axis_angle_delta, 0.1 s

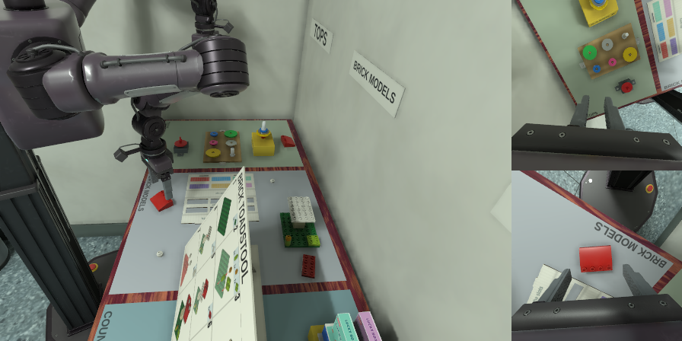R 239 -110 60, 1 0 -100, -20 98 0, 86. L 516 203 290, 0 0 -100, -78 -63 0, 25. Base. Camera 146 -841 642, 40 70 -59, 88 -47 4

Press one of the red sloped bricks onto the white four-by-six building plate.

right position: 0.0 -0.1 -0.7; rotation: 0.50 0.50 0.71 0.4
left position: 0.0 -0.1 0.1
base: 0.0 0.0 0.0
